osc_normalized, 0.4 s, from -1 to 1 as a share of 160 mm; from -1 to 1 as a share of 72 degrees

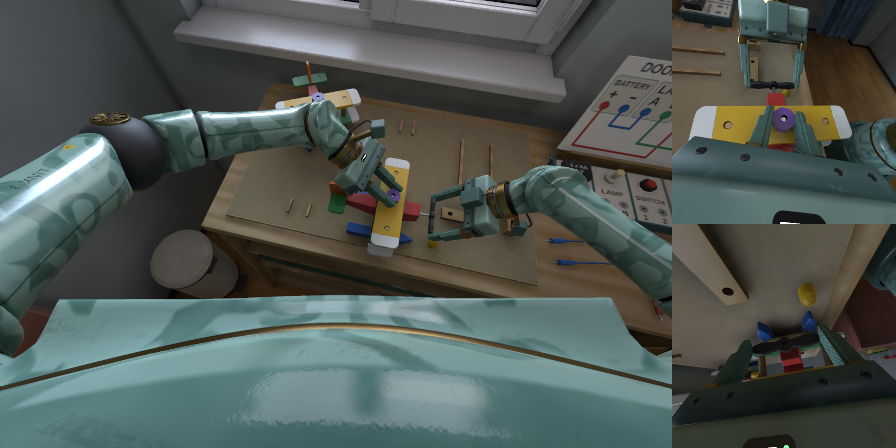R 368 -227 873, 14 63 -76, -98 22 1, 91. L 392 -119 929, -37 -73 -57, -89 45 0, 29. Base. Camera 104 0 1419, 41 0 -91, 0 -100 0

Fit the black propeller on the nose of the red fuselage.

[0.008, 0.009, 0.000, -0.003, -0.003, 0.000, -0.47, 0.000, 0.000, 0.000, 0.000, 0.000, 0.000, 0.66, 0.000, 0.000, 0.000]
